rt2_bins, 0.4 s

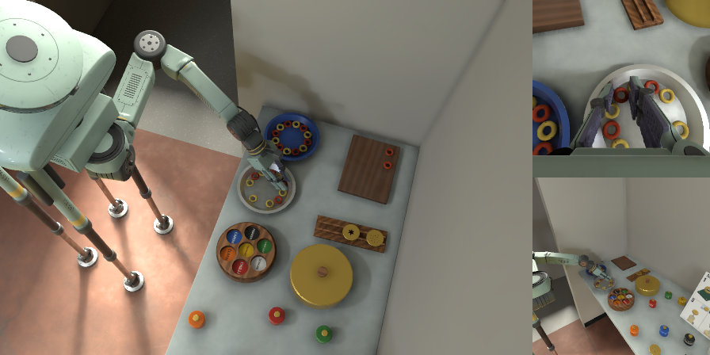R 670 226 32, 63 -14 -76, -17 -99 4, 26. Base. Camera 883 -435 1473, -17 41 -90, 92 39 1

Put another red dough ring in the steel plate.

0 128 128 129 128 128 128 185 128 128 128
